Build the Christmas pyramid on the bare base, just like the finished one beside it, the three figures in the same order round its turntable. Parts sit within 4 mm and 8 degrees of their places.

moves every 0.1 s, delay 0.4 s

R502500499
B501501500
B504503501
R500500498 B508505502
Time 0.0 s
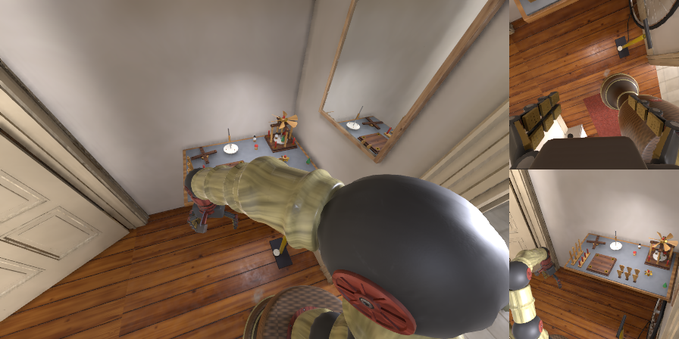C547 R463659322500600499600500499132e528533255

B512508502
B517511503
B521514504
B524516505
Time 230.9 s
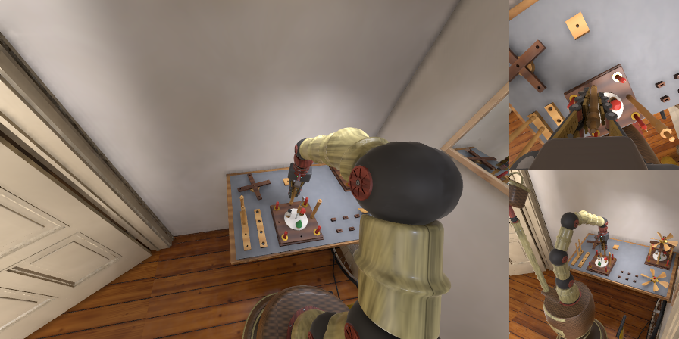C546 R547670373500600500596499472015e547542285

R501500499500467500500
R500501499500468500500
R500501499500469500500
R500501499500470500500
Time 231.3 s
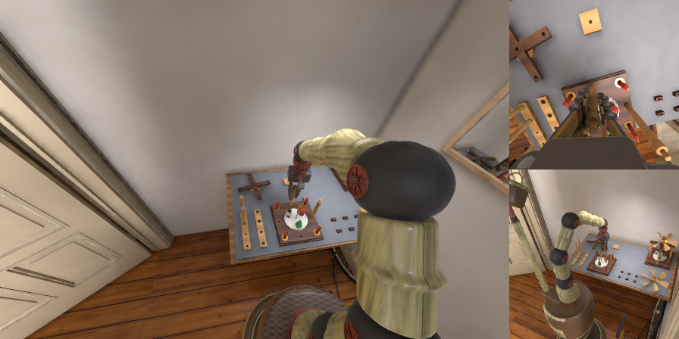C546 R547672373501600499600499504015e547543286

R501502499500476500500
R501503499500483500500
R501504498500490500500
R501503498501495500500
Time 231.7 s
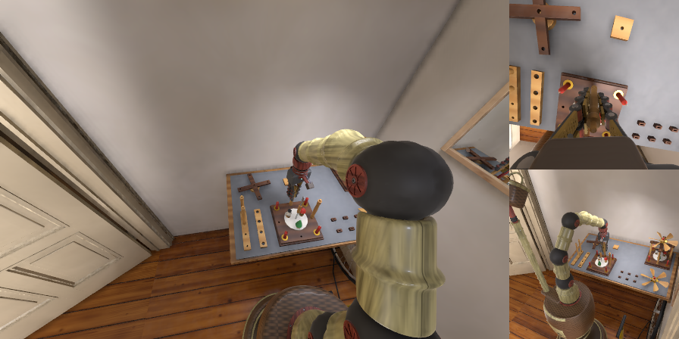C546 R547673373501600499589500545015e547543287

Re500506502
R501501499
hold
R501501499500500500500
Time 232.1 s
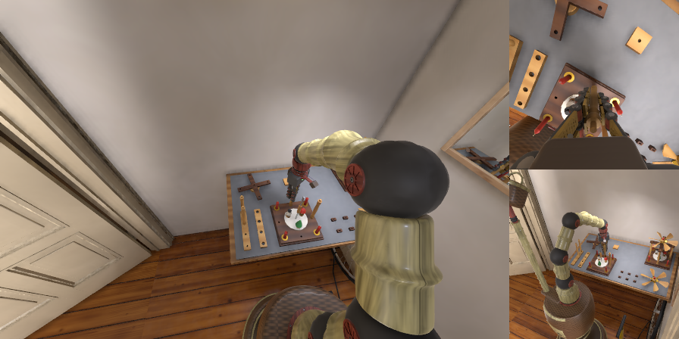C546 R547675373501600499574500568015e547544288

R501501499500500501519
hold
R500501499500500500500
hold
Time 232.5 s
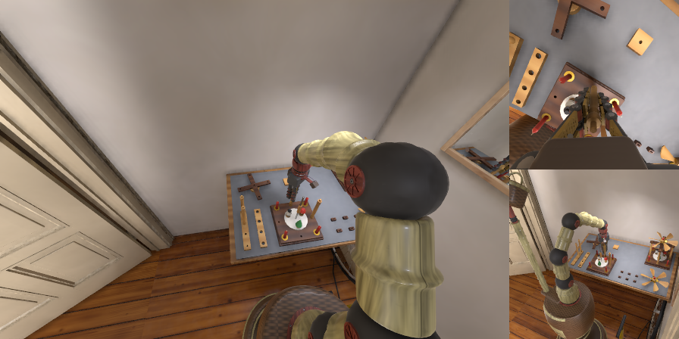C546 R547675373501600500572500569015e547544288

hold
R501498498
hold
hold
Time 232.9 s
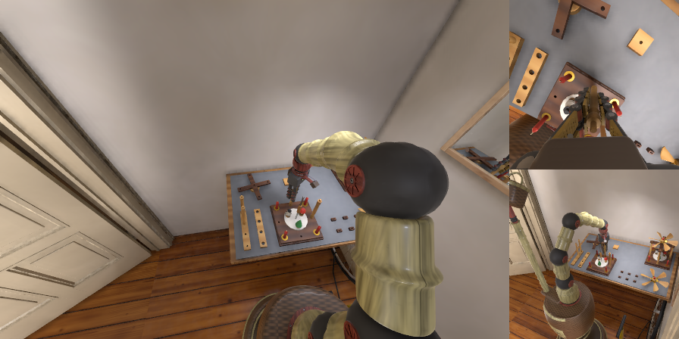C546 R546675373500600499572500570019e547544288

R501497499
R501490500
R501481500
R499474501
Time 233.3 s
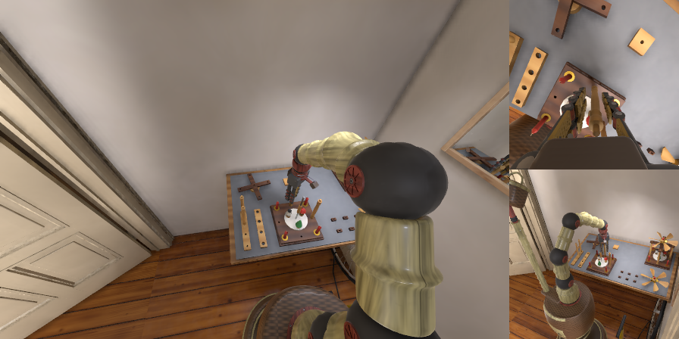C546 R546675373500600499572500569034e547544288

R495472503
R485475507500501500500
R475479507500503500500
R465481500500507500500
